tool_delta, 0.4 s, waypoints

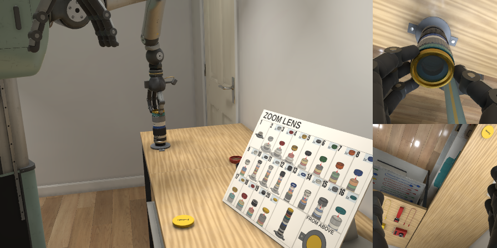R -215 15 752, 0 100 0, 77 0 64, 126, tips 0 -75 145, 23 74 147, 0 74 147, -23 74 147. L -138 342 1650, 0 100 0, 39 0 -92, 48, tips 0 31 145, 23 -27 146, 0 -35 147, -23 -26 145. Base. Camera 1363, -1 24 97, 100 5 0

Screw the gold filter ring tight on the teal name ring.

R500500500 L499500502501500559485t500487497i500504499m500514498r500503500 B500500500
